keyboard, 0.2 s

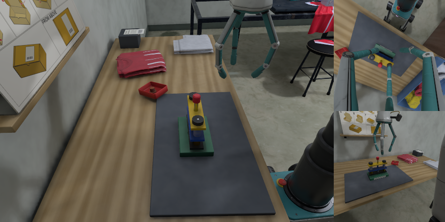R 168 285 497, 0 100 0, -1 0 -100, 71, tips 0 -42 200, 37 21 199, -36 21 199. Camera 542, -2 64 77, 100 4 0

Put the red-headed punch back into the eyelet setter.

esc
